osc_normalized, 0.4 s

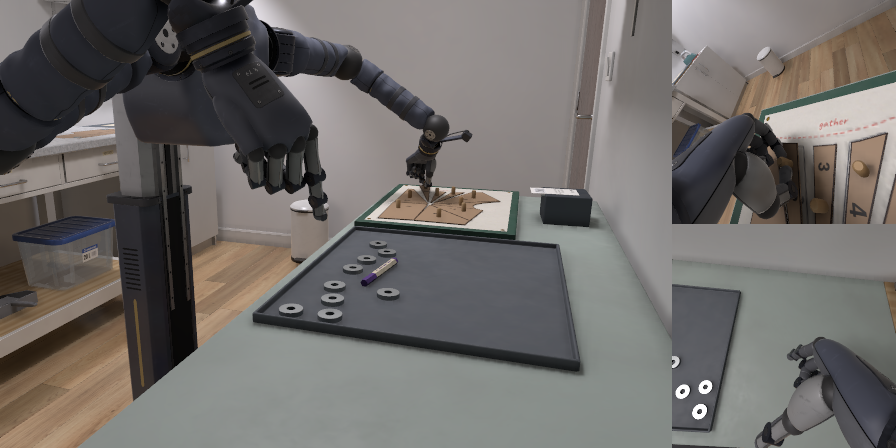R 426 -456 255, -26 48 -84, 88 -23 -41, 72, tips 15 -12 123, 15 106 124, 6 44 75, -10 40 66, -21 39 60. L 346 683 35, -3 5 -100, 52 -85 -5, 2, tips 18 -33 107, 18 -57 108, 7 -43 71, -10 -41 63, -22 -39 57. Base. Camera 687 -977 363, -34 90 -26, 94 35 0

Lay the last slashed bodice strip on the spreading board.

[0.000, 0.000, 0.000, 0.000, 0.000, 0.000, -0.50, 0.000, 0.000, 0.000, 0.000, 0.000, 0.000, 0.000, 0.000, 0.000, 0.000, 0.000, 0.000, 0.000, 0.000, 0.000, 0.011, -0.005, -0.060, -0.030, 0.014, -0.060, 0.99, 0.000, 0.000, 0.000, 0.000, 0.000, 0.000, 0.000, 0.000, 0.000, 0.000, 0.000, 0.000, 0.000, 0.000, 0.000, 0.000, 0.000, 0.000]
